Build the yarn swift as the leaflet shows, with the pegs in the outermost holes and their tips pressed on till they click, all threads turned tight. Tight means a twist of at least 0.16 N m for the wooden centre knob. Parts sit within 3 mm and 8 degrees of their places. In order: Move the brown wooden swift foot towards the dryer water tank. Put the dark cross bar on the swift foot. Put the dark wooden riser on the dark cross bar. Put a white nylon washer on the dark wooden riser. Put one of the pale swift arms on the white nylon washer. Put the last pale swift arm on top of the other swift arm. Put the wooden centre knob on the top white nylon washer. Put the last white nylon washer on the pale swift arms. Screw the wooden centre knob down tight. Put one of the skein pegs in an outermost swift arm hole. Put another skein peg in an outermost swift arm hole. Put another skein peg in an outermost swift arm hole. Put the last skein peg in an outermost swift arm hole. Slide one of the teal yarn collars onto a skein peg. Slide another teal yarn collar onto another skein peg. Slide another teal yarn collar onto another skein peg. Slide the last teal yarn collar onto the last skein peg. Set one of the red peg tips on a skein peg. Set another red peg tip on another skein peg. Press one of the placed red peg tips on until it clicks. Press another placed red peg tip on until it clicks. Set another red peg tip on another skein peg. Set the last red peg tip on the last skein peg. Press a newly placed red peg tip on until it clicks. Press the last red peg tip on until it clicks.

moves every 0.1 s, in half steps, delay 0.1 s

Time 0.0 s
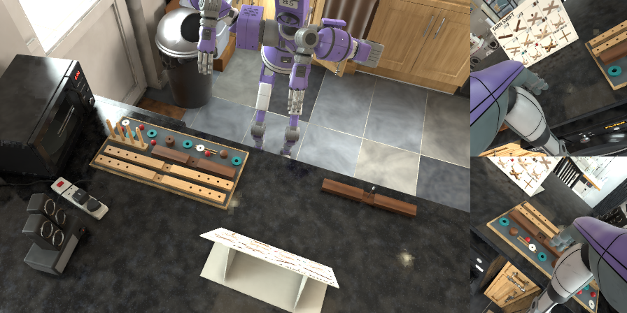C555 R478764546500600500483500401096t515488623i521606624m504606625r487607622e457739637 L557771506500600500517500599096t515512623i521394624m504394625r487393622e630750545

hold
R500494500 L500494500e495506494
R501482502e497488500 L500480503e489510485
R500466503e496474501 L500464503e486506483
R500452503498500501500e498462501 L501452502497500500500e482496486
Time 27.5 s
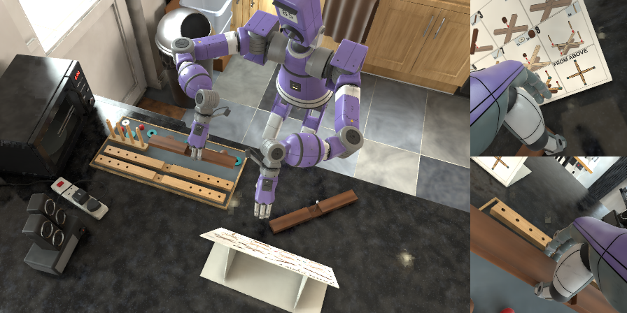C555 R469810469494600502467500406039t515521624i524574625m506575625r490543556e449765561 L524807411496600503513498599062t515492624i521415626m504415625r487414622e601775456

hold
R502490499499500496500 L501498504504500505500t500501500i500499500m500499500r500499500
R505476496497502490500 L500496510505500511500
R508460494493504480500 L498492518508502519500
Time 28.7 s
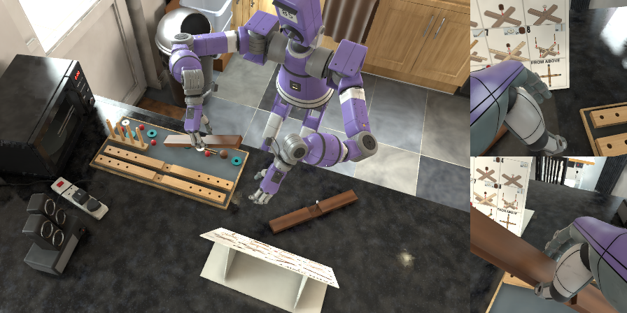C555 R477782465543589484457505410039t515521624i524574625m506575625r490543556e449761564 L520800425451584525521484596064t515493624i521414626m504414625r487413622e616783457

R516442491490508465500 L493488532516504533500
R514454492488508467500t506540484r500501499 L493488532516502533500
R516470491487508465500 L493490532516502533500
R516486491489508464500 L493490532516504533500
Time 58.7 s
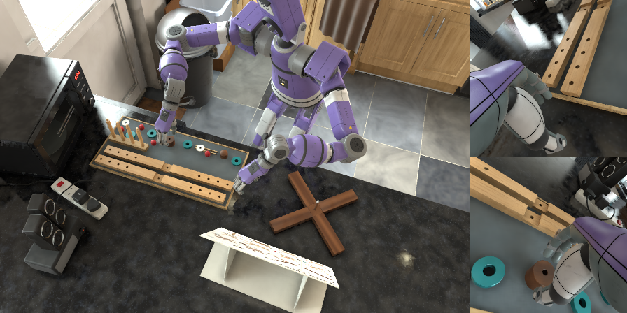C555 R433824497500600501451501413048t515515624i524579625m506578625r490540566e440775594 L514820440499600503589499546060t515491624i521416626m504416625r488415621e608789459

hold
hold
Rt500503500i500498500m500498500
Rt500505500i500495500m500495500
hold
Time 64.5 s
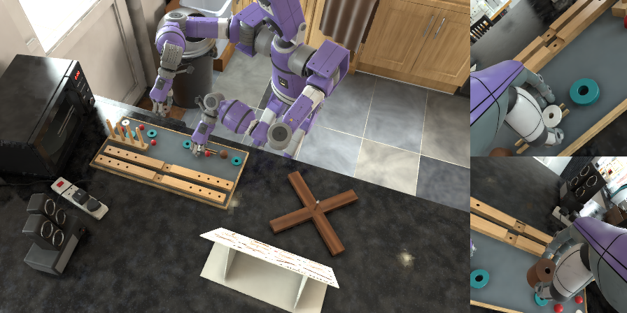C555 R434788505500600500450500414033t515523624i524571625m506571625r490543555e439761598 L466831489500600500549500587042t515482624i524425625m507424625r490460566e544792475

Lt500498500i500503500m500503500
Lt500496500i500505500m500505500
Lt500496500i500505500m500505500
Lt500496500i500505500m500505500
Lt500497500i500505500m500505500
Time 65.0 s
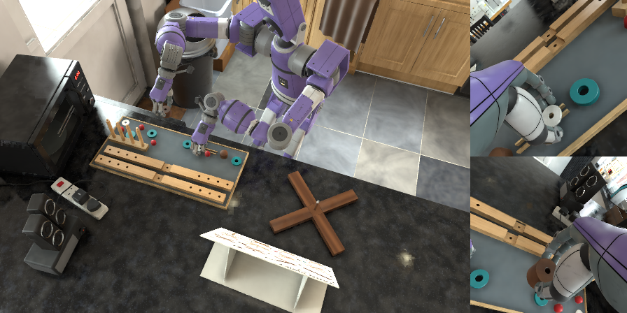C555 R434788505500600500450500414033t515523624i524571625m506571625r490543555e439761598 L466831489500600500549500587034t515478624i524429625m507429625r490460566e544792475

Lt500497500i500505500m500505500
Lt500496500i500506500m500505500
Lt500499500i500501500m500501500
Lt500495499i500502499m500502499r500500499
Lt500492498i499503498m500502498r500500497
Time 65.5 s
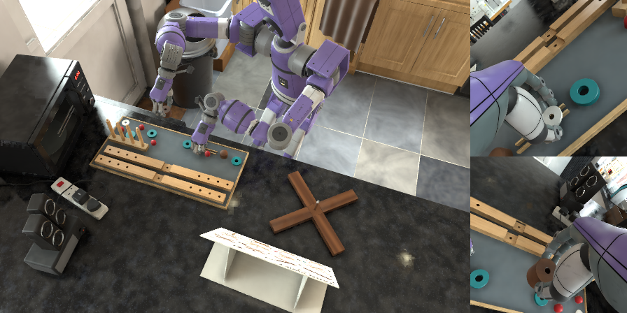C555 R434788505500600500450500414033t515523624i524571625m506571625r490543555e439761598 L466830489500600500549500587029t515478625i524434626m507434626r490460566e544792475

Li499503499
Lt501492499i499505499m500504499r500500497
Lr500500497
Lr500500497
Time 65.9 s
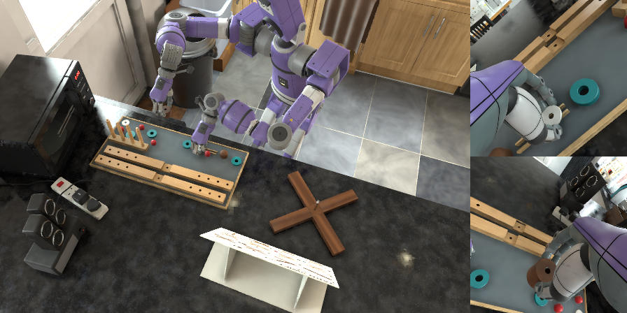C555 R434788505500600500450500413033t515523624i524571625m506571625r490543555e439761598 L466830489500600500549500587028t515476624i524433625m507433625r490460563e544792475

hold
Lr500500497
L500492500
R502500496 L500482497
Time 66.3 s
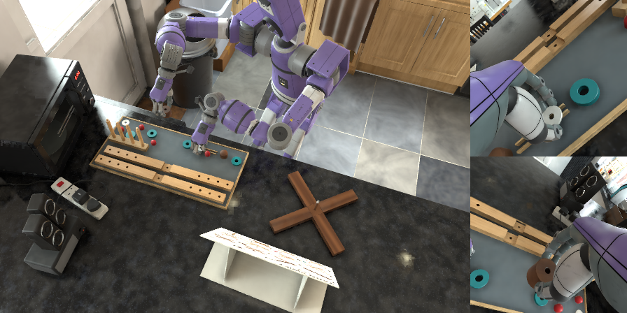C555 R434788505500600500450500413033t515523624i524571625m506571625r490543555e439761598 L466830489500600500549500587027t515477625i524434625m507434625r490460560e544792475

R521500475 L505468486500504500500t500492498i500504499r500499499
R542500452500502500500e499492451 L511456475499510498500
R554500441500502500500e501490440 L520450453500516500500
R554500441e503492436 L526450434500522500500r500499499
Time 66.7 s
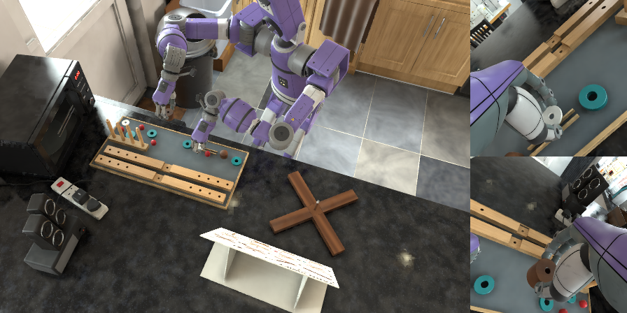C555 R437788501500600500450500414033t515523624i524571625m506571625r490543555e439760593 L467825487500600500551500586027t515476624i524434625m507434625r490459558e546789472

R552502443e506496434 L532450425500526500500e564466449
R547500446500502500500e508498440 L532448425500528500500
R530498466e506498464 L533448422500528500500
R510502490e502498489 L533454422502528499500
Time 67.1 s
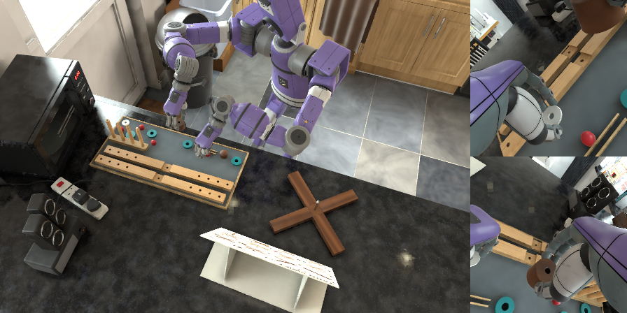C555 R450788487500600500448500414033t515523624i524571625m506571625r490543555e440759578 L474812471500600499567501574027t515476624i524434625m507434625r490458557e559782462

L531452426500526500500
L530456432500524500500
L523466449500518500500
L514478465500512500500
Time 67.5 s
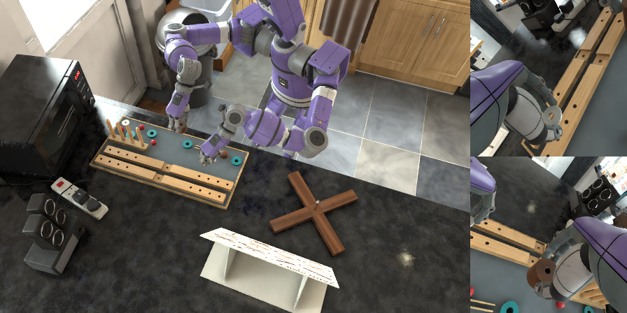C555 R451788486500600500448500415033t515523624i524571625m506571625r490543555e441758577 L481802455500600500581500559027t515476624i524434625m507434625r490458557e572776456

L507490483
hold
hold
hold
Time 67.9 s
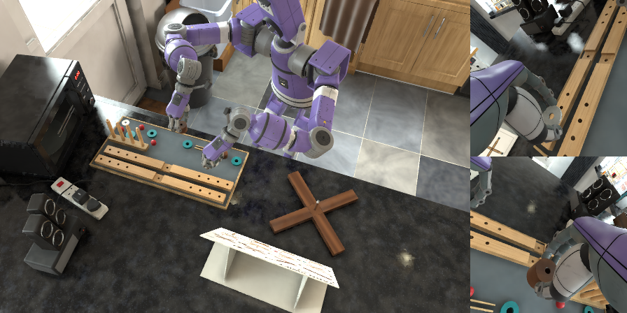C555 R451788486500600500448500414033t515523624i524571625m506571625r490543555e441759577 L483799450500600500584500554027t515476624i524434625m507434625r490458557e574775455

B500501504
B500505513
B499509527
B498514541
B498518553
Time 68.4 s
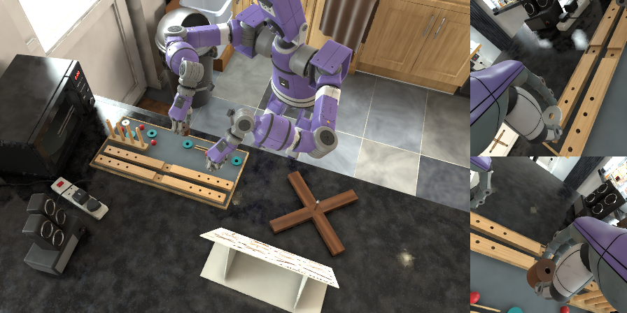C555 R456789480500600500452500412033t515523624i524571625m506571625r490543555e442759571 L489799446500600499582500558027t515476624i524434625m507434625r490458557e581775455

B497520562
B497522569
Lt502492499i499504499 B497523571
B497523570
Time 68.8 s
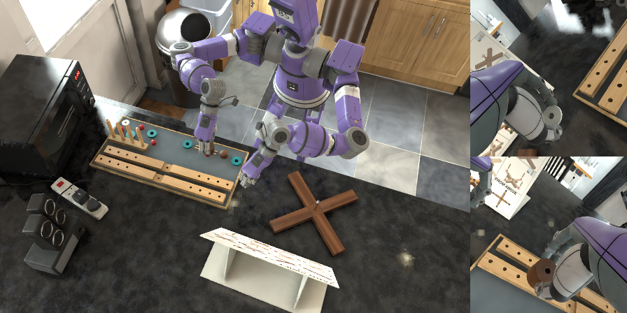C555 R483789457500600500469500405033t515523624i524571625m506571625r490543555e452759544 L522799430500600500569500572027t515476624i524434625m507434625r490458557e610775455

B497522567
B497520563
B498517553
B498514542
